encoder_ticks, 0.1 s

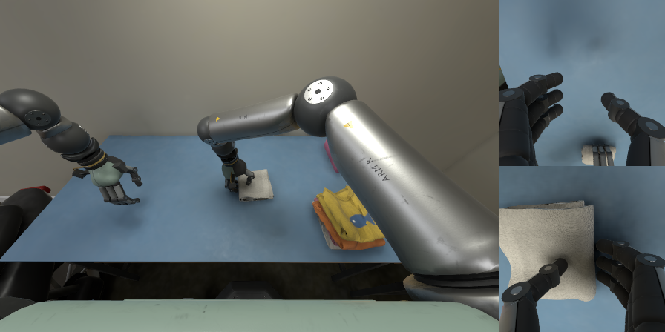R joints 103 -13 -124 71 -72 21 77, 535 35 29, 2 -22 -98, -9 97 -22, 36, tips 0 -27 145, 23 26 147, 0 26 146, -23 26 147. L joints 128 74 -128 115 -80 14 -51, 437 393 124, 1 -14 -99, 100 0 1, 48, tips 0 34 145, 23 -32 147, 0 -32 147, -23 -32 147. Torso joints 658. Base. Head 0 49. Camera 133 3 602, 66 0 -75, 0 -100 0
3218,1896,638,2851,1233,2288,2919,36,0,-27,145,23,26,147,0,26,146,-23,26,147,3507,2888,594,3354,1141,2213,1468,48,0,34,145,23,-32,147,0,-32,147,-23,-32,147,658,0,0,2048,2049,2602

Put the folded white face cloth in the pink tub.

3215,1896,638,2851,1234,2285,2919,35,0,-27,145,23,27,147,0,26,146,-23,26,147,3507,2888,594,3354,1141,2213,1468,48,0,33,145,23,-32,147,0,-32,147,-23,-32,147,658,0,0,2048,2051,2602
